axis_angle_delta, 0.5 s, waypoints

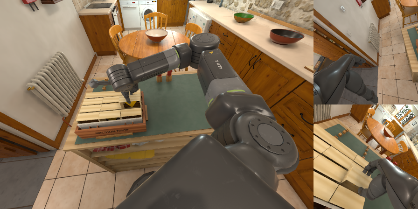R 455 -178 182, -1 -1 -100, 85 -53 -1, 41, tips 15 19 124, 24 75 125, 6 75 125, -10 40 59, -20 38 56. L 459 430 530, 0 -1 -100, -100 0 0, 96, tips 15 12 123, 21 -106 124, 4 -106 125, -13 -107 122, -28 -104 102. Base. Head -38 50. Camera 54 -46 605, 50 -39 -77, -61 -79 0

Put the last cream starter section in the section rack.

right position: 0.0 0.0 -4.0; gripper: 2.6; thumb: 0.1 1.7 -0.3; index: -0.1 -0.9 -0.2; middle: 0.0 -0.8 -0.2; ring: 0.0 0.0 -0.1; little: 0.1 0.0 0.0
left position: 0.0 0.0 0.0
base: 0.0 0.0 0.0
head: -0.2 -0.1
